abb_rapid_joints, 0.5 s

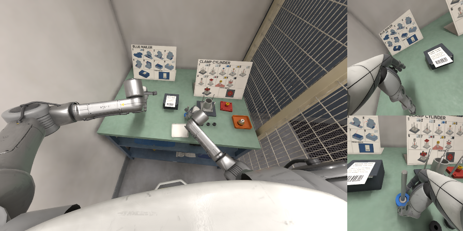R joints 7 13 -24 92 -12 -56 84, 632 -201 30, 30 40 -87, 77 -64 -3, 27, tips 13 19 134, 17 77 136, 7 48 68, -11 46 61. L joints 59 42 -77 111 29 -79 88, 643 82 209, 0 0 -100, -100 0 0, 104, tips 9 10 133, 25 -112 135, 6 -113 135, -11 -113 131. Torso joints 867. Base. Camera 128 -11 755, 57 -9 -82, -16 -99 0
T_ROB_R: MoveAbsJ [7.2,12.9,-24.1,92.4,-11.9,-55.7,84.2], vmax, fine, tool0;
T_ROB_R: g_MoveTo 27.2;
T_ROB_R: Set_thumb [13.4,19.0,133.8];
T_ROB_R: Set_index [16.6,76.9,135.6];
T_ROB_R: Set_middle [7.0,48.0,68.1];
T_ROB_R: Set_ring [-10.8,45.8,60.7];
T_ROB_L: MoveAbsJ [59.0,41.5,-76.5,111.5,28.6,-79.0,87.8], vmax, fine, tool0;
T_ROB_L: g_MoveTo 103.7;
T_ROB_L: Set_thumb [8.8,9.9,133.1];
T_ROB_L: Set_index [24.9,-112.5,134.8];
T_ROB_L: Set_middle [6.5,-112.5,135.3];
T_ROB_L: Set_ring [-11.4,-113.2,131.3];
Set_torso [866.8];
Set_base [0.0,0.0,0.0];

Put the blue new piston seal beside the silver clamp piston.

T_ROB_R: g_MoveTo 35.5;
T_ROB_R: Set_thumb [12.3,13.4,133.8];
T_ROB_R: Set_index [16.6,85.2,135.6];
T_ROB_R: Set_middle [7.0,47.5,71.6];
T_ROB_R: Set_ring [-10.8,44.9,63.2];
